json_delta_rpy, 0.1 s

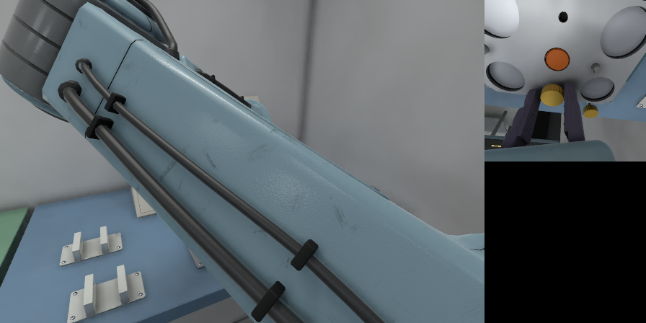R 577 -65 57, -1 1 -100, 38 -93 -1, 32. Base. Camera 135 170 361, 83 -43 -34, -46 -89 1

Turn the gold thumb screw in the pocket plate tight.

{"arm": {"position": {"x": 2.1, "y": 2.1, "z": 0.2}, "rotation": {"roll": 0.0, "pitch": -0.3, "yaw": 12.0}}}
